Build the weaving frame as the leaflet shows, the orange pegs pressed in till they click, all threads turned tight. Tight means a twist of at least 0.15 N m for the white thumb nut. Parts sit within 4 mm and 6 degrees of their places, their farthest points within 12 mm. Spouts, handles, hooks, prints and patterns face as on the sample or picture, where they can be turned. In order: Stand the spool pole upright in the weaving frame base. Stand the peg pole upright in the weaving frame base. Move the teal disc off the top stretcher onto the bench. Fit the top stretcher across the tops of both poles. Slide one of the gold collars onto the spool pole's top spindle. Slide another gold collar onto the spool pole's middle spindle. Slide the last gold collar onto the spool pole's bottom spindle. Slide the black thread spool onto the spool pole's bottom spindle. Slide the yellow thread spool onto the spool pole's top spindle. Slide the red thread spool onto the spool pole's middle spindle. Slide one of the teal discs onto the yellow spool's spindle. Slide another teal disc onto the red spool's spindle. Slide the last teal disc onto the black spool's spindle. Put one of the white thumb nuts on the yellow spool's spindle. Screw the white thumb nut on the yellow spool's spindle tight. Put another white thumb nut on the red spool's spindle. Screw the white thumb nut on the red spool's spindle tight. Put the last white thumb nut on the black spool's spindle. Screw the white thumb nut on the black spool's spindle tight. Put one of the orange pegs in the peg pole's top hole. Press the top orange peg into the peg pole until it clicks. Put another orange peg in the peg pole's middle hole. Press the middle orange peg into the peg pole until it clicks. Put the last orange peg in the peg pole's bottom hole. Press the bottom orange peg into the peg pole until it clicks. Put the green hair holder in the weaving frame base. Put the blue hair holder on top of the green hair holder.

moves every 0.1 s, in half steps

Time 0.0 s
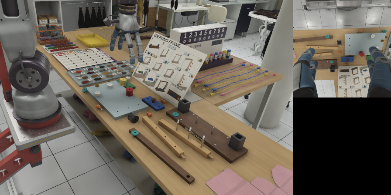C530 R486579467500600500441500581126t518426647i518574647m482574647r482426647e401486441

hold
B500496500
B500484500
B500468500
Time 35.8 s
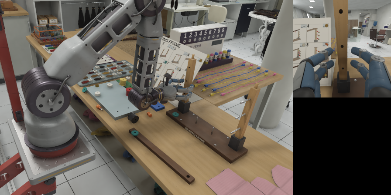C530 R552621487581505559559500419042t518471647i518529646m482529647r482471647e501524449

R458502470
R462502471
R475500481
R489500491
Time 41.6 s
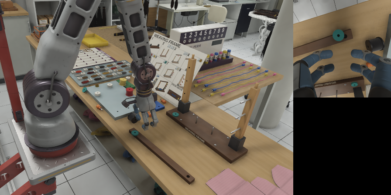C530 R509647447510599506457498590038t518473630i518527630m482527631r482473630e472496428

R468496478486462518500
R476496484488470513500
R487498490494484508500
R493500495498494504500
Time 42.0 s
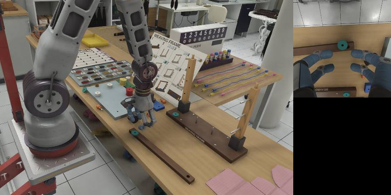C530 R504646444500600501441499581038t518473630i518527630m482527631r482473630e471496427

R498500499
hold
hold
R500508500
R498520499
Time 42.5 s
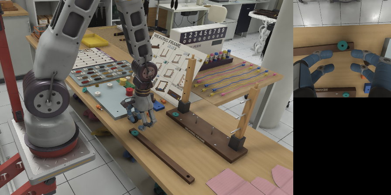C530 R504647444500600501441500581038t518473630i518527630m482527631r482473630e472496428

R496534500497500501500
R496544500
R498542499
R498532499
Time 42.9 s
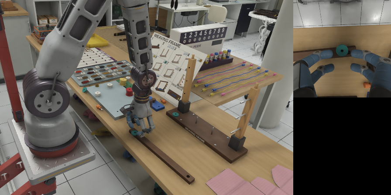C530 R503655444500600500441500581038t518473630i518527630m482527631r482473630e480501432

R500518500
R500510500
hold
R500502500
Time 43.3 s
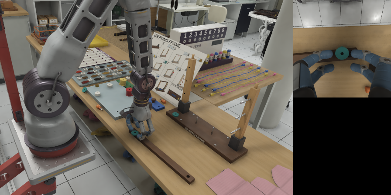C530 R503657444500600500441500581038t518473630i518527630m482527631r482473630e482503433

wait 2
Rt500503500i500497501m500497500r500503500
Rt500507500i500494501m500493500r500507500
Rt500510500i500490501m500490500r500510500
Rt500510500i500501500m500489500r500511500
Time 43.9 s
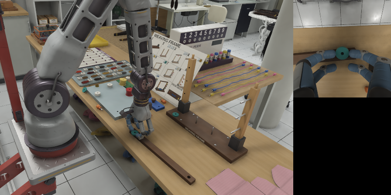C530 R503657444500600500441500581026t518480630i518522630m482520631r482481631e482503433

Rt500508500m500495500r500505500
Rt500494500m500495500r500505500
Rt500494500i500494499m500499499r500501499
Rt500496499i500489498m500496498r500504498
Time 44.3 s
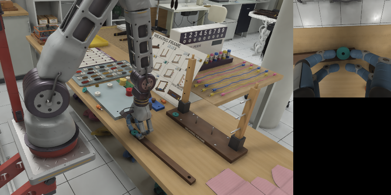C530 R503657444500600500441500581028t518479630i518523630m482514630r482486630e482503433

Rt500503499m500495498r500504498
Rt500504499i500493499r500504498
Rt500505499r500504499
Rm500498499
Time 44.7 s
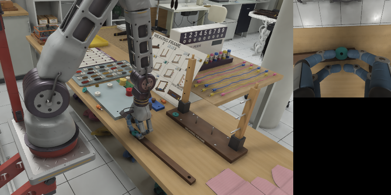C530 R503657444500600500441500581023t518480630i518519630m482510629r482491628e482503433

hold
Ri500494498
R500498500
R500492500
R500482500
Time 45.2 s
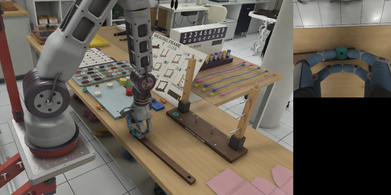C530 R503657444500600500441500581023t518480630i518519630m482509628r482492628e481502433

R508472506
R523466514
R548474526
R571492538
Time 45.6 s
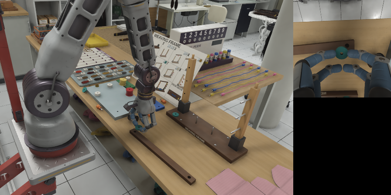C530 R509651447500600500441500581023t518480630i518519630m482509628r482492628e477500431

R579514543
R570526540
R548532526
R523536512
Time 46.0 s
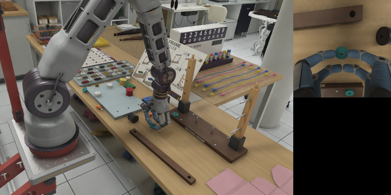C530 R523655455499600499441500581023t518480630i518519630m482509628r482492628e487507436

R509532504
R502524501
R498516499
hold
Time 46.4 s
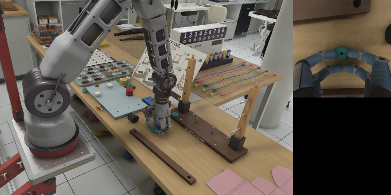C530 R524661455500600500441500581023t518480630i518519630m482509628r482492628e491511438

R500504500
hold
R500502500
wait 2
Rt500502499i500497499
Rt500500499i500499500
Rt500499500i500501500m500501500r500499500
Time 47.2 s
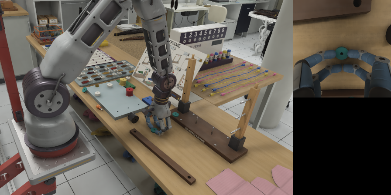C530 R524661455500600500441500581024t518480630i518519630m482509628r482492628e492511439

hold
Rt500499500i500501500m500502500r500498500
Rt500498500i500502500m500502500r500498500
Rt500495500i500506500m500506500r500494500
Rt500491501i500511501m500513502r500487502
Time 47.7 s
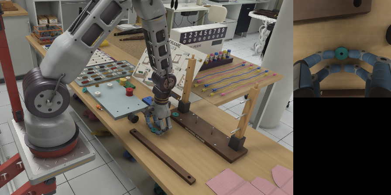C530 R524661455500600500441500581029t518477630i518522630m482512628r482489628e492511439

Rt500489501i500514501m500516502r500484502
Rt500490502i500513501r500487502
Rt500493501i500511500m500507501r500492501
Rt500499501i500499501
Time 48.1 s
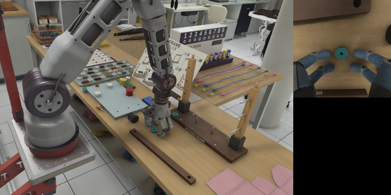C530 R524661455500600500441500581052t518467630i518535630m482527630r482474630e491511439

Rt500504501i500494501m500502501
Rt500506501i500488498m500493498r500506498
Rt500512498i500481494m500484493r500516493
Rt500515493i500476489m500479489r500522489
